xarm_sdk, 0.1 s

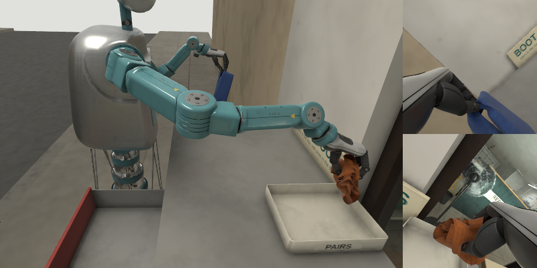R 658 -547 976, 21 -9 -97, 88 -41 23, 12, tips 9 29 124, 22 55 126, 4 58 126. L 543 349 1046, 41 -9 -91, -89 19 -42, 0, tips 15 -37 126, 17 -52 126, 5 -47 124. Base. Camera 143 -1032 1401, 17 86 -47, 98 -19 2
right.set_servo_cartesian([658.5, -547.4, 975.9, 166.5, -0.2, 65.3])
right.set_gripper_position(111)
right.move_thumb(9.2, 29.2, 124.3)
right.move_index(21.7, 55.4, 125.5)
right.move_middle(4.1, 57.9, 126.1)
left.set_servo_cartesian([542.8, 348.5, 1046.5, -155.4, 0.0, -102.1])
left.set_gripper_position(0)
left.move_thumb(15.2, -37.1, 125.8)
left.move_index(17.1, -51.7, 125.7)
left.move_middle(4.6, -47.2, 124.4)
base.move(0.0, 0.0, 0.0)

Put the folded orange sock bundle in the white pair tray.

right.set_servo_cartesian([664.9, -572.2, 941.9, 166.0, 0.0, 60.8])
right.set_gripper_position(0)
right.move_thumb(16.1, 47.7, 119.5)
right.move_index(20.3, 44.4, 121.9)
right.move_middle(4.4, 50.3, 122.8)
left.set_servo_cartesian([542.9, 348.6, 1046.6, -155.4, 0.0, -102.1])
left.move_thumb(17.2, -59.1, 117.8)
left.move_index(19.2, -35.6, 119.8)
left.move_middle(5.1, -42.7, 122.0)
base.move(0.1, 0.2, 0.0)
